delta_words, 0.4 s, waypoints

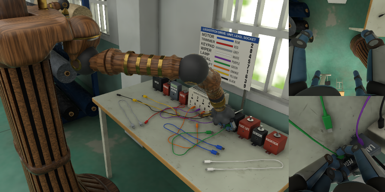R 451 802 1168, 37 89 28, 71 -47 52, 0, tips 0 33 125, 14 -2 167, 0 -29 68, -14 -1 167. L -581 478 1859, 0 100 0, 99 0 -14, 195, tips 0 110 179, 110 0 179, 0 -110 179, -110 0 179. Base. Camera 1640, -1 45 89, 100 2 0

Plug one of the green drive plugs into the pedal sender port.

R right 4 up 1 away 3 tipaway 0t500501498i485501489m501505486r515501489 L right 0 B500500500
